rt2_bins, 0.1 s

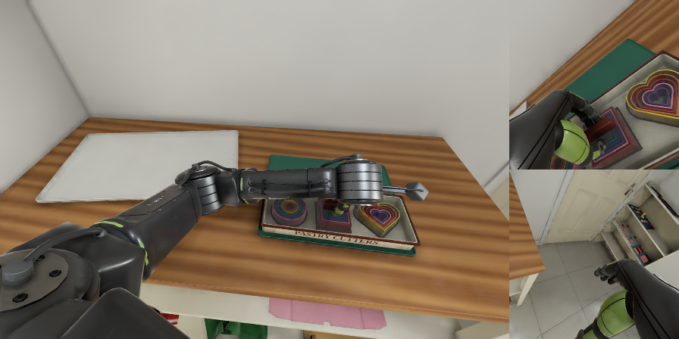R 329 -484 270, 1 0 -100, 87 -49 1, 96, tips 15 -12 123, 21 106 124, 4 106 125, -13 107 122, -28 104 102. L 497 43 59, 2 -1 -100, -94 -35 -1, 23, tips 15 -28 124, 23 -65 125, 5 -67 125, -10 -42 57, -22 -41 51. Base. Head 30 44. Camera 92 38 523, 62 36 -69, 50 -87 0

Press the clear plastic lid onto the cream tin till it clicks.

0 128 128 128 128 128 128 0 128 128 128 128 128 128 128 128 128 128 128 128 128 128 128 127 129 137 128 128 128 164 128 129 128 128 126 128 128 127 128 128 128 130 128 128 129 128 128 128 128 128
